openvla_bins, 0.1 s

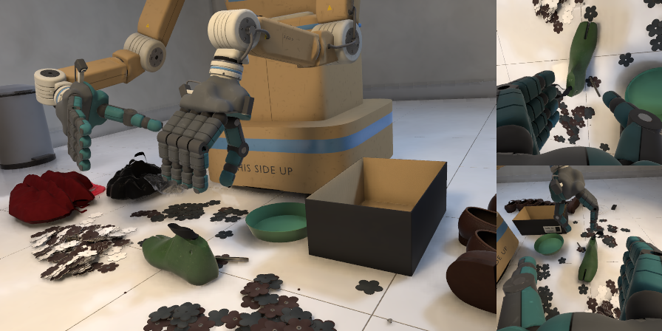R -285 -70 872, 78 47 -42, -59 30 -75, 156, tips 0 -96 181, 43 93 184, 14 93 184, -14 93 184, -43 93 184. L -78 15 741, -20 97 11, 63 4 78, 85, tips 0 58 181, 43 -53 184, 14 -53 184, -14 -53 184, -43 -53 184. Camera 375, -11 -96 -25

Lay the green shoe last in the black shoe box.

128 128 128 128 128 128 255 128 128 128 128 128 128 128 128 128 128 128 128 128 128 128 115 133 130 124 135 121 132 128 123 129 128 130 129 128 130 129 128 130 129 128 130 129
